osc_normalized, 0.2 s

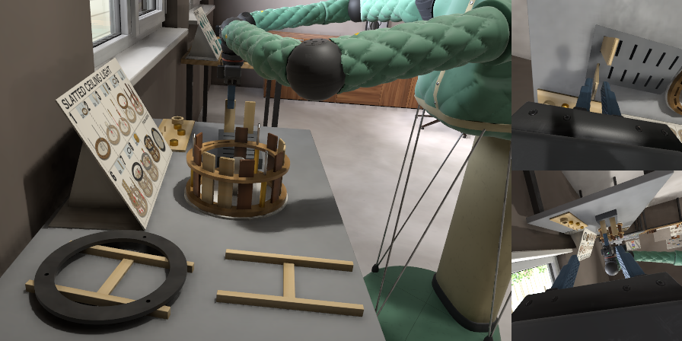R 702 -524 973, 15 89 -42, -99 17 1, 66. L 738 -117 884, 0 0 -100, 1 100 0, 17. Camera 791 1214 1259, -10 -91 -41, -99 8 8

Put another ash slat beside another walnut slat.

[0.000, 0.000, 0.000, 0.000, 0.000, 0.000, -0.21, 0.000, 0.000, 0.000, 0.000, 0.000, 0.000, 1.00]
